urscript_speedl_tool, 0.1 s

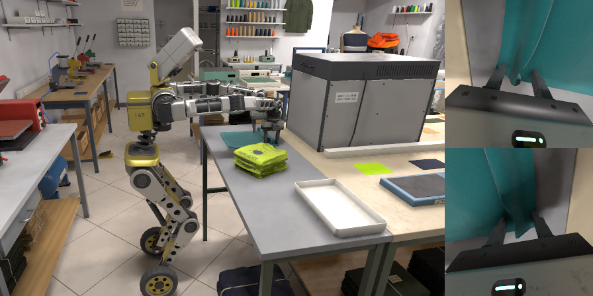R 272 581 1522, 1 100 0, 97 -1 22, 53. L 229 580 1711, 0 100 0, -98 0 -21, 53. Base. Camera 1457, 1 38 93, 100 -2 0

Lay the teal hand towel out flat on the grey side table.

speedl(in_tool([0.004, -0.007, 0.001, 0.03, -0.02, 0.02]), a=5) # right
rq_move(108) # right
speedl(in_tool([0.000, 0.006, 0.006, -0.01, -0.03, 0.00]), a=5) # left
rq_move(117) # left
set_base([0.000, 0.000, 0.00])
